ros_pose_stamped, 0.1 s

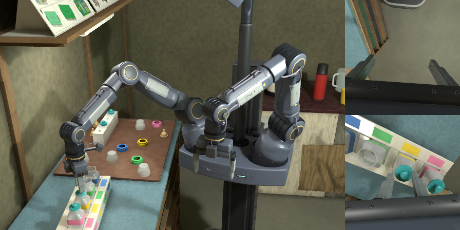R 526 -472 155, 0 1 -100, 65 76 0, 36. L 446 14 279, 0 0 -100, 0 100 0, 110. Base. Camera 1516 304 988, -84 -34 -41, -37 93 -1
right_pose: {position: {x: 0.5261, y: -0.4719, z: 0.1546}, orientation: {x: -0.348, y: -0.937, z: -0.003, w: 0.002}}
right_gripper: {position: 0.0359}
left_pose: {position: {x: 0.4456, y: 0.0145, z: 0.2793}, orientation: {x: 0.000, y: -1.000, z: -0.001, w: 0.001}}
left_gripper: {position: 0.1100}
base: {forward: 0.0000, left: 0.0000, turn_left: 0.000}

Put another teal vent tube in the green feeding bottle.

right_pose: {position: {x: 0.4928, y: -0.4868, z: 0.1693}, orientation: {x: -0.349, y: -0.937, z: -0.003, w: 0.003}}
left_pose: {position: {x: 0.4453, y: 0.0147, z: 0.2793}, orientation: {x: 0.000, y: -1.000, z: -0.001, w: 0.001}}
